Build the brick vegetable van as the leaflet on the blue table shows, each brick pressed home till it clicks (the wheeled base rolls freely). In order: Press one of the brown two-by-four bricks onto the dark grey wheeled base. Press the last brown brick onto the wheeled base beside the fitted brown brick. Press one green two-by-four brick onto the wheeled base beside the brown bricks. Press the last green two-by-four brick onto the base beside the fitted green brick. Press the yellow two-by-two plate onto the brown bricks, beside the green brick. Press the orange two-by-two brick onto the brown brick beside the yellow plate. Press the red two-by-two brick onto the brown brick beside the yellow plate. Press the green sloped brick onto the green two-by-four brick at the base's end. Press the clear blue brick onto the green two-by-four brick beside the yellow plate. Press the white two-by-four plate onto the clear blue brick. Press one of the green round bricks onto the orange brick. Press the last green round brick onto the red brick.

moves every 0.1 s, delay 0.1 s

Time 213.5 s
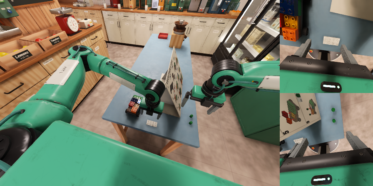C550 R570602310500600500593500464110e643520260 L515627311500600500595500469084e434560352 E517550

L504516493
L500507497
hold
hold
hold
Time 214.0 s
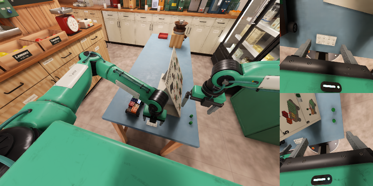C550 R570602309500600500593500464110e643520260 L518634307500600500596500471084e440565352 E517550

hold
hold
L499499500
hold
L499499500
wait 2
L499510499500499500500
L499520499
L499519499500499500500
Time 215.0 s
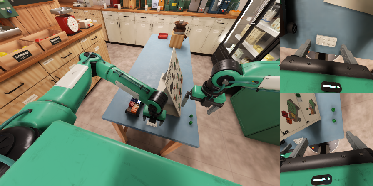C550 R570602310500600500593500464110e643520260 L518637307500600500596500472084e440566352 E517550

L499511500
L499505500
hold
hold
L499499499500500500463
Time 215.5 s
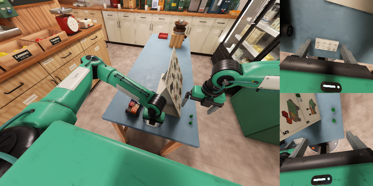C550 R570602309500600500593500464110e643520260 L518642307500600500596500472084e440570351 E517550

hold
hold
hold
L500497499
L500487499
L498475501
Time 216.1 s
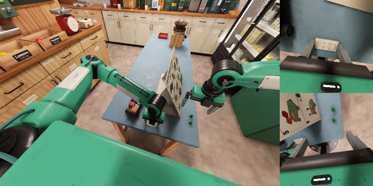C550 R570602309500600500593500464110e643520260 L518642307500600500596500472063e440570351 E517550

L492467509500501500500e485477502
L485465518500502500500e476473500
L479469526500502500500
L475476531500502500500
L472482534500502500500
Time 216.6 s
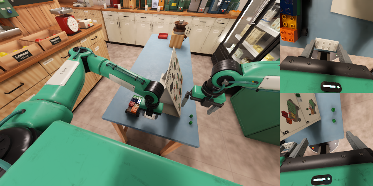C550 R570603309500600500593500464110e643520260 L513626314500600500595500470063e430559351 E517550

L471487536500502501500
L470492537500502501500
L471497536500502500500
L476502529500502500500
L483505520e482500493
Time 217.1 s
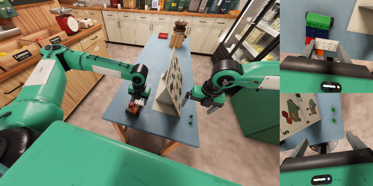C550 R570602310500600500593500464110e643520260 L498620333500600500594499466063e407555346 E517550

L492503510501501501500e493499498
Le499500499
hold
hold
L500499499
